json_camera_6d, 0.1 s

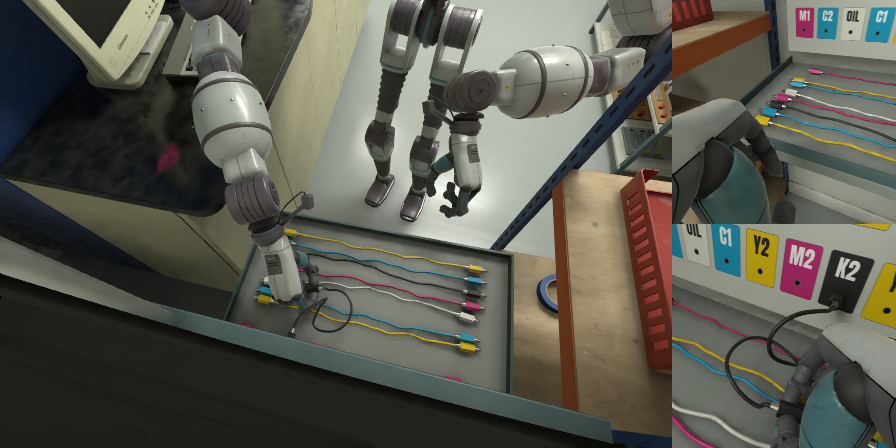R -47 151 738, 45 43 78, -8 89 -45, 1, tips 24 42 132, 27 71 136, 8 55 79. L 240 -50 794, -34 61 71, -45 -77 45, 17, tips 24 -32 133, 25 -84 135, 9 -55 93. Base. Camera 1539, -7 -46 -88
{"right": {"position": [-0.047, 0.151, 0.738], "rotation": [0.889, -0.138, -0.436, -0.082, 0.891, -0.448], "gripper": 0.001, "thumb": [0.024, 0.042, 0.132], "index": [0.027, 0.071, 0.136], "middle": [0.008, 0.055, 0.079]}, "left": {"position": [0.240, -0.050, 0.794], "rotation": [-0.828, 0.167, -0.536, -0.448, -0.772, 0.451], "gripper": 0.017, "thumb": [0.024, -0.032, 0.133], "index": [0.025, -0.084, 0.135], "middle": [0.009, -0.055, 0.093]}, "base": [0.000, 0.000, 0.000]}

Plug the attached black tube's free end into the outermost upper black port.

{"right": {"position": [-0.026, 0.156, 0.742], "rotation": [0.874, -0.105, -0.475, -0.133, 0.888, -0.441], "gripper": 0.000, "thumb": [0.025, 0.052, 0.129], "index": [0.029, 0.063, 0.131], "middle": [0.008, 0.055, 0.079]}, "left": {"position": [0.240, -0.049, 0.794], "rotation": [-0.828, 0.167, -0.536, -0.448, -0.772, 0.451], "gripper": 0.017, "thumb": [0.024, -0.032, 0.133], "index": [0.025, -0.084, 0.135], "middle": [0.009, -0.055, 0.093]}, "base": [0.000, 0.000, 0.000]}
